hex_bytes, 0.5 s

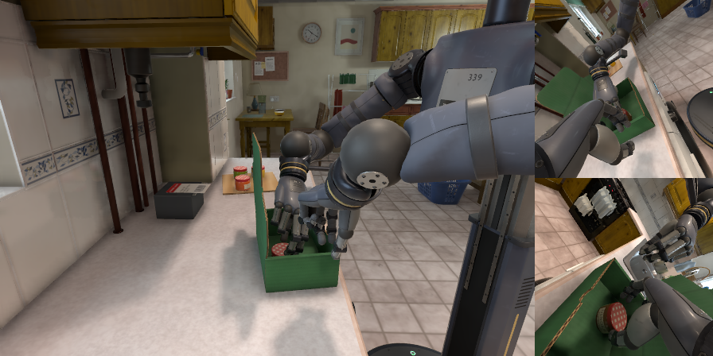R 40 335 556, -29 94 -16, 16 -12 -98, 59, tips 15 9 124, 23 83 125, 7 83 126, -10 41 64, -22 39 59. L 103 264 435, -2 99 10, 20 10 -97, 24, tips 15 -28 124, 24 -66 126, 6 -66 125, -10 -40 67, -22 -39 59. Base. Camera 1305, 0 32 95, 100 1 0

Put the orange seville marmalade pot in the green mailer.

8E750147B8AA7BB9F84A27F97E680080082080080081F8008007F980D800800800800800800800800800C0D800800800800800800800800800800800800800800800800800800
